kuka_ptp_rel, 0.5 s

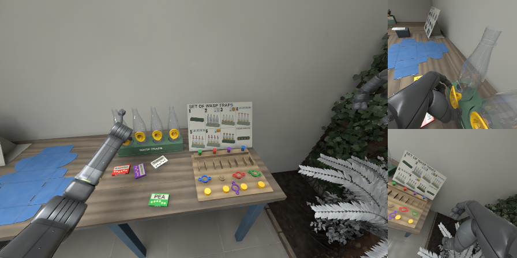R joints 126 79 -79 102 89 -100 26, 378 -441 481, 0 0 -100, 100 -8 0, 52, tips 15 13 124, 24 80 125, 7 80 125, -10 40 66, -21 39 59. L joints 46 28 -28 74 0 -83 118, 656 384 148, 63 -9 -77, 1 -99 12, 34, tips 15 -14 124, 15 -81 126, 6 -45 63, -10 -43 56, -22 -41 51. Torso joints 357. Base. Head 0 36. Camera 82 -1 644, 81 0 -59, 0 -100 0

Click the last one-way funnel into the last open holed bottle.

R: GRIP(51.7)
L: PTP_REL {A1 2.73, A2 -0.01, A3 2.46, A4 -5.00, A5 3.17, A6 -0.63, A7 3.27}
L: GRIP(18.3)
